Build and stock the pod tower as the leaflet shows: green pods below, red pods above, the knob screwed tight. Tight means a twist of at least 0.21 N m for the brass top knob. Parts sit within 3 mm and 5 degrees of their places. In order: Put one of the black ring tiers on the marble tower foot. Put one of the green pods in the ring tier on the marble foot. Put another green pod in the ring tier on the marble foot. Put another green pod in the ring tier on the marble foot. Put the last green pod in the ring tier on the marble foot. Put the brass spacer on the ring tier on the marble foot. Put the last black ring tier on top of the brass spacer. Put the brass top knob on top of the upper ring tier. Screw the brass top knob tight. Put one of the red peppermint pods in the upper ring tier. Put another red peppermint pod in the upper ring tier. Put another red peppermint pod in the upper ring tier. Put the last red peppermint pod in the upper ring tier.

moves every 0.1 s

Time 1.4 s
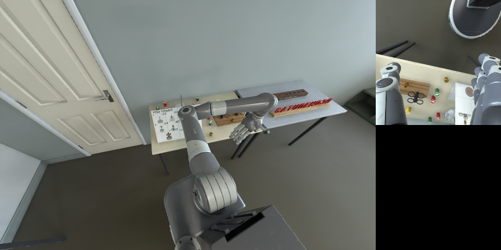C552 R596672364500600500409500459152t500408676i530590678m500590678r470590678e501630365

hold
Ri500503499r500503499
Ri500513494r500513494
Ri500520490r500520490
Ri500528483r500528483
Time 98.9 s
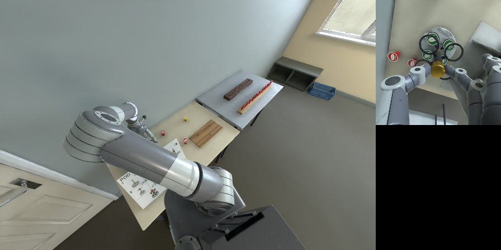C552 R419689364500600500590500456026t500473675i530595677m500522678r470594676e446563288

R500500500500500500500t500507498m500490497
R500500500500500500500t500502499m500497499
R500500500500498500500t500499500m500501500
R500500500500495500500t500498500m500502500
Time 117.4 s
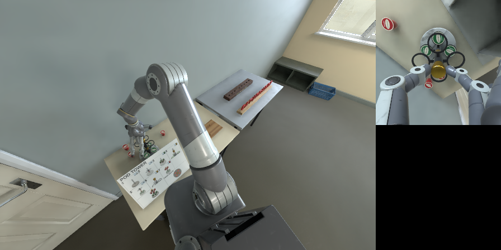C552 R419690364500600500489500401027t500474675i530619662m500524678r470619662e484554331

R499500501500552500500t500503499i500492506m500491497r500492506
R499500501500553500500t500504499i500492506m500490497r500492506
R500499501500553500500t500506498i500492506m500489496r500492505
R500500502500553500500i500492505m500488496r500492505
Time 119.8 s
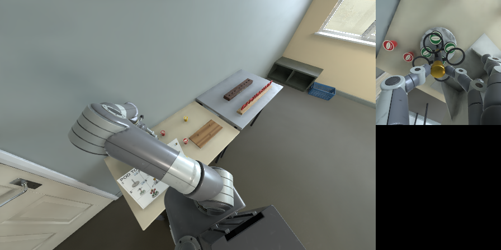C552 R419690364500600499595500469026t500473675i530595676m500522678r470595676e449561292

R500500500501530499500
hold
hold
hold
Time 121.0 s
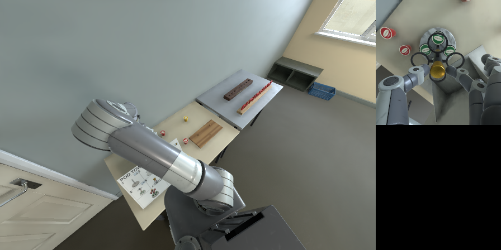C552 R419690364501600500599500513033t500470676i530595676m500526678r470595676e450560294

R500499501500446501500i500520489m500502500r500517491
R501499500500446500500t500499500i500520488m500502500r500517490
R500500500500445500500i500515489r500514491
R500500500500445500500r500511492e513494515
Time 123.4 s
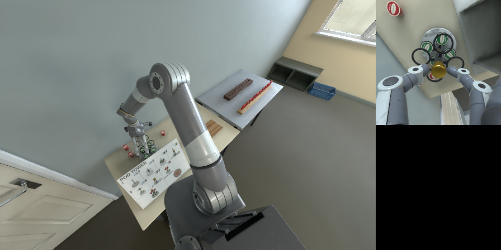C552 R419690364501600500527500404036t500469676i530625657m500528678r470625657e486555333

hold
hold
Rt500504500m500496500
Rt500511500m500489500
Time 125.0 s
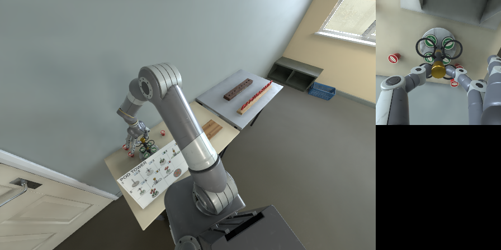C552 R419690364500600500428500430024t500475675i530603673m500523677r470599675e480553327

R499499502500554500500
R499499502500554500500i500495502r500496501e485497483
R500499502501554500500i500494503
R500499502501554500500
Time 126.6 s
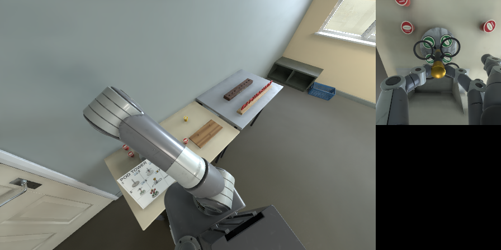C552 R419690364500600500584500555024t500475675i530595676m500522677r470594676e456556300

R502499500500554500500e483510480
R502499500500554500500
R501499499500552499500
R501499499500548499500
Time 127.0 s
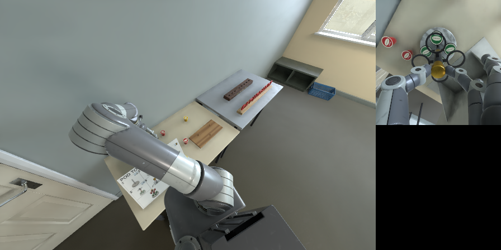C552 R419690364500600499597499477024t500475675i530595676m500522677r470594676e449561292

R501499500501541500500
R501499500501524500500
R500500499500508500500
hold
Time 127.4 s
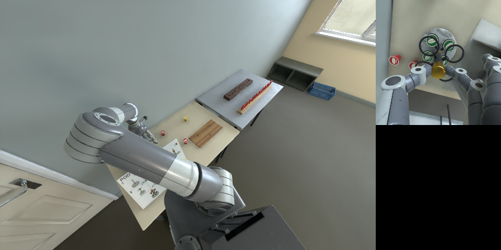C552 R419690364500600500587500450024t500475675i530595676m500522677r470594676e445564288

hold
R499498499t500512496m500482493
Rt500501500m500499500
R500498499t500498500m500501500
R500498498t500497500m500502500
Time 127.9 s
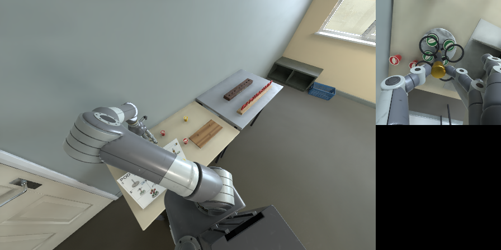C552 R419690364500600500586500450028t500473675i530595676m500525678r470594676e446564288

Rt500496499m500503499
Rt500494500i500509496m500506500r500509496
Rt500494500i500517491m500506500r500519490
Rt500497501i500518489
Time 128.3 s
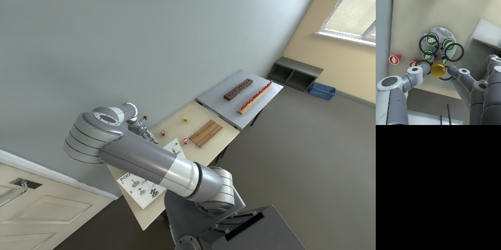C552 R419689364500600500586500450039t500467675i530607671m500530678r470607670e446564288

Ri500515490r500516489
Ri500513490r500513490
Ri500510492r500511492
Rt500499500i500507494
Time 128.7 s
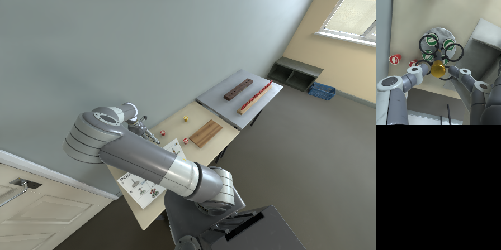C552 R419690364500600500586500450041t500467676i530622659m500531678r470623658e446564288

Rr500503498
hold
R500500500500497500500
R500500500500483500500
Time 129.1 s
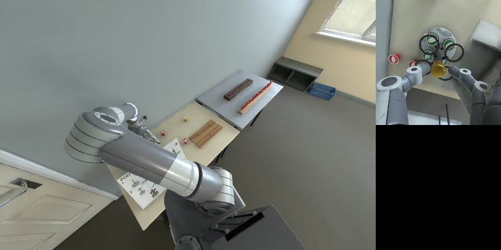C552 R419690364500600500589500455042t500466676i530624657m500531678r470624658e446564288

R500499501500470500500
R501499501500465500500r500501499
R500500500500467500500
R500500499499481500500
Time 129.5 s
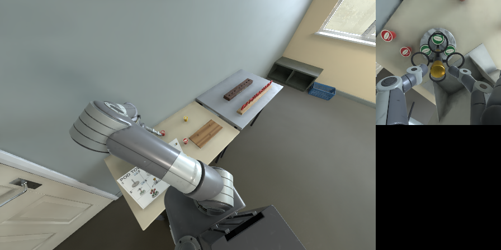C552 R419690364500600500600500502042t500466676i530624657m500531678r470623658e450560292

R500499500
R500500500500500500500
Rr500502498
hold
Rt500505500m500495500
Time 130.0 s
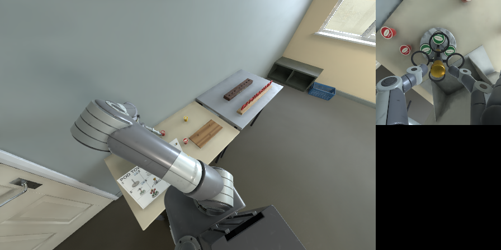C552 R419690364501600500600499503042t500466676i530624657m500531678r470623659e450560293

Rt500512500m500488500r500502498
Rt500512500
Rt500501500m500499500r500502498
Rt500506497i500497502m500490496r500500499
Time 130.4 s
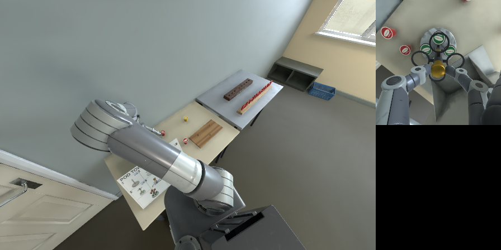C552 R419690364500600500600500503028t500473676i530624657m500524679r470622659e450560293

Rt500515494i500493506m500476490r500497502
Rt500523491i500492506m500466484r500494505
Rt500522491i500492506r500494505
Rt500524491i500492506m500466485r500495503
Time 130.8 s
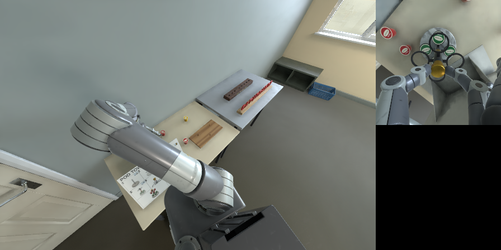C552 R419690364501600500600499503024t500474675i530616664m500522677r470614666e450560293

R500500500500501500500t500523491i500492505r500496503
R501501500500503500500i500492505m500466484r500496502
R501501500500503501500i500492505r500494504
R501501500500503501500i500492505r500496503
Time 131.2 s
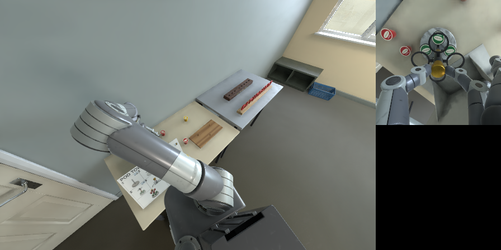C552 R419690364500600500600500500024t500475675i530606670m500522677r470608670e450560293

R500501500500503500500i500492505r500495503
R500501500500503500500i500492504r500498501
R500501500500504500500r500500499
R500501500500504500500i500496502r500499500
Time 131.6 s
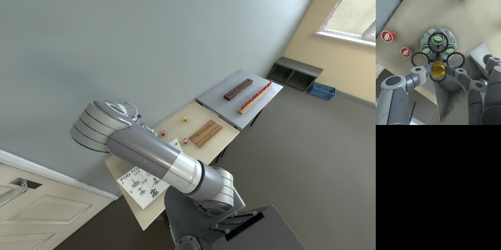C552 R419690364500600500600500495024t500475675i530597675m500522677r470604672e450560293

R500501500500503500500i500497501r500497502
R500501500500504500500r500494503
R500501500500504500500
R501501500500504500500r500498501
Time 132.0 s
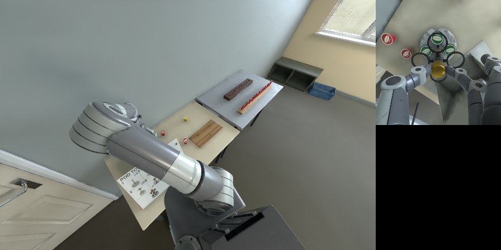C552 R419690364500600500600500492024t500475675i530594676m500522677r470599675e449560292

R501501500500505500500r500498501
R500501500500505500500
R500501501500505500500
R501501501500505500500
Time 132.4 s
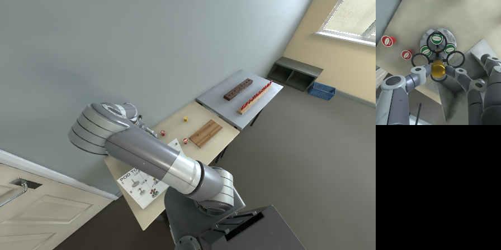C552 R419690364500600500599500487024t500475675i530594676m500522677r470597676e449561292

R501501500500504500500
R500501500500504500500
R500501500499505500500
R501501500499505501500
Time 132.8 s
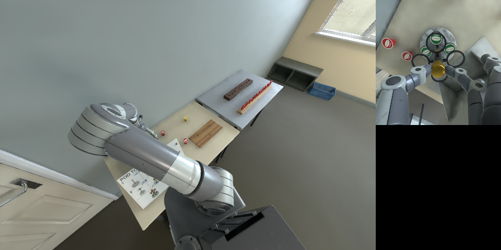C552 R419690364501600500599499483024t500475675i530594676m500522677r470597676e448561291

R501501500500505501500
R500501500500505500500
R500501500500505500500
R500501500500505500500
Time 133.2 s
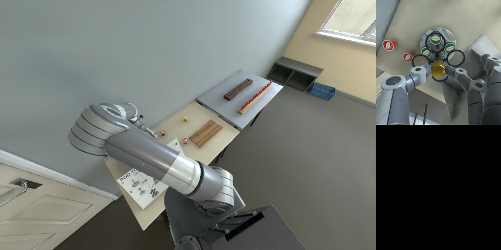C552 R419690364500600500598500479024t500475675i530594676m500522677r470597676e448561291

R501501500500505500500
R500501500500505500500
R500501500500505500500
R500501500500505500500
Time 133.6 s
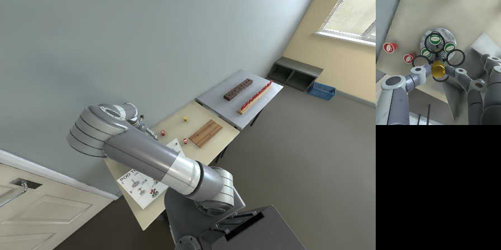C552 R419690364500600500597500474024t500475675i530594676m500522677r470597676e448562290

R500501500500505500500
R500501500500505500500
R500501499
hold
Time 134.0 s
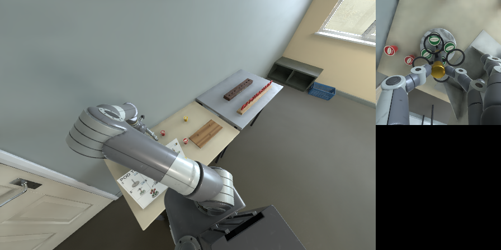C552 R419690365501600500595500470024t500475675i530594676m500522677r470597676e447562290

R500501499
hold
Rt500516494m500476490r500499500
R500500499t500505499m500493498r500499500
R500499499t500499500m500501500r500501500
R500499499t500498500m500502500r500501500
Rt500497500m500503500
Rt500496500i500502499m500504500r500501499
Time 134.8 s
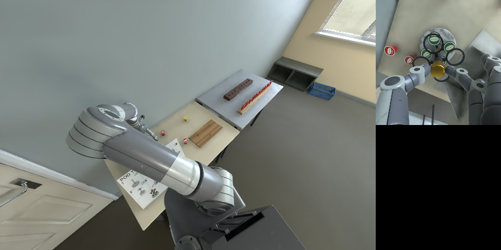C552 R419690364500600500595500469030t500472676i530594676m500525678r470597676e447562290

Rt500494500i500515492m500506500r500514492
Rt500496500i500520489r500517490
Ri500517490r500516490
Ri500514490r500513491
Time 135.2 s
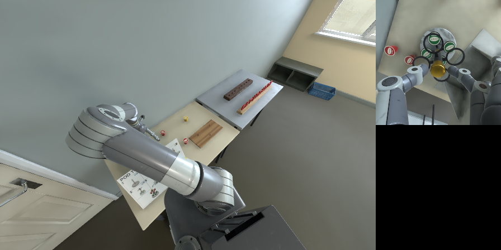C552 R419690364500600500595500469040t500467676i530612667m500530678r470613667e447562290

Ri500512491m500501500r500510491
Rr500508493
Ri500505496
Rr500503497
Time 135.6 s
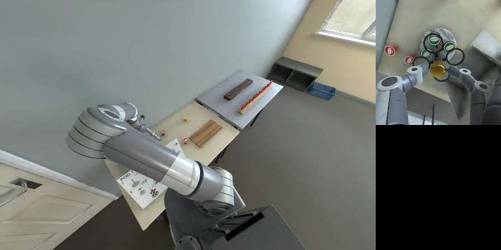C552 R419690364500600500595500469041t500467676i530624658m500531678r470621660e447562290

Ri500501499r500505496
R501498502t500494500m500506500
R504494509500499500500t500485500m500515500
R508492518499498500500t500483500m500516500
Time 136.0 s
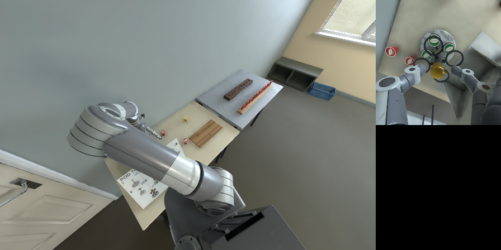C552 R420688367500600500595500470058t500459676i530624657m500540678r470623659e448562291

R514501529499497499500
R518512538500496499500
R519519543500495499500t500497500
R520523544500495499500
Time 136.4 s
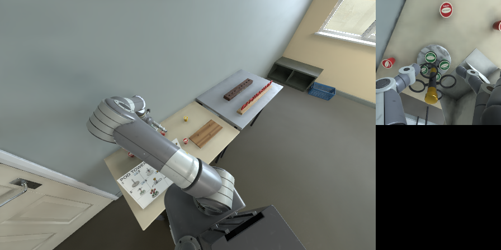C552 R428693384503600499597497476075t500450676i530625657m500548678r470623658e448567304

R520526542500495499500
R520529541500495499500
R519531540500495499500
R518533539500495499500
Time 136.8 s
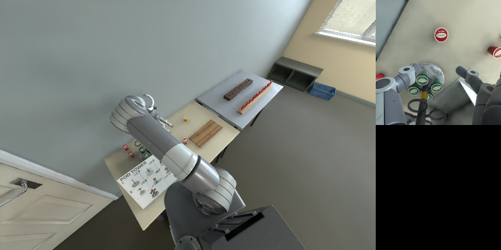C552 R437707402505600498599495484075t500449676i530625657m500548678r470623658e450581321

R516535536501495500500
R514536531501496500500
R510536522501497500500
R505535512501497500500
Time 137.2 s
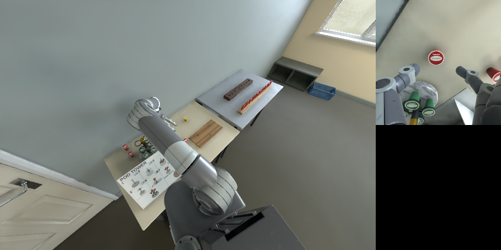C552 R442723414506600498599493490075t500449676i530625657m500548678r470623658e453597334

R502530504
R500522500
R500511500
hold
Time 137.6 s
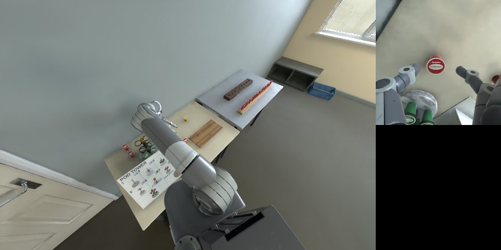C552 R442730415506600499599494491075t500449676i530625657m500548678r470623658e454604337

hold
hold
R498508498t500506500m500494500
R497515498t500512500m500488500
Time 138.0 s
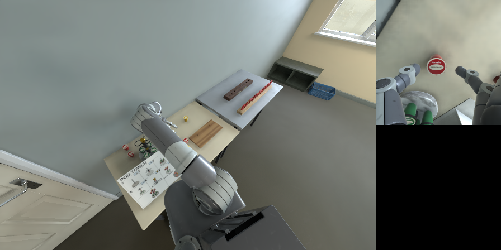C552 R442733414506600499599494491070t500452676i530625657m500545678r470623658e454605337

R498518498t500512500m500488500
R499515500t500512500m500488500
R500509500t500512500m500488500
Rt500505500m500498500
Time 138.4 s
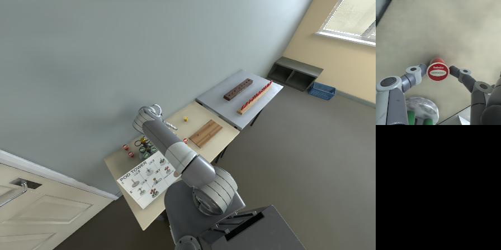C552 R441738414506600499599494491041t500466676i530625657m500530678r470623658e454610337

Rt500504499i500498502m500495499r500500499
Rt500504500i500501500m500497500r500501499
Rt500505500r500502498
Rt500502500m500498500
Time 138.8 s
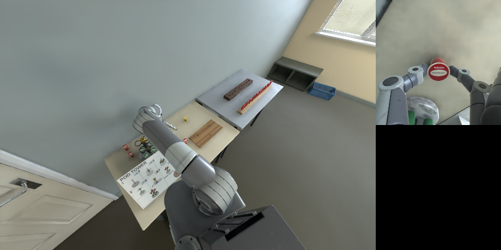C552 R441738414506600499599494491038t500469676i530624657m500530678r470621660e454609337

R500497500t500505499i500497502m500492498r500501499
R500486500t500508497i500493506m500486495r500496503
R500473500i500491508m500486495r500493506
R500462500t500510497i500492506m500485496r500493506
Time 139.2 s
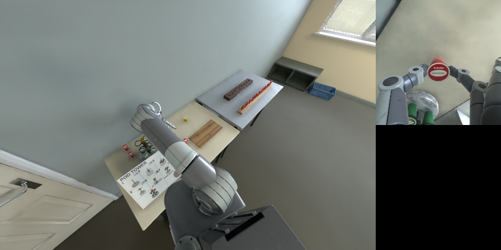C552 R441730414506600499599494491035t500469675i530615665m500528677r470614666e453605336

R500456498i500494504r500495504
R496456492i500495504r500495503
R491459485i500494504r500497502
R486461477i500494504r500497502
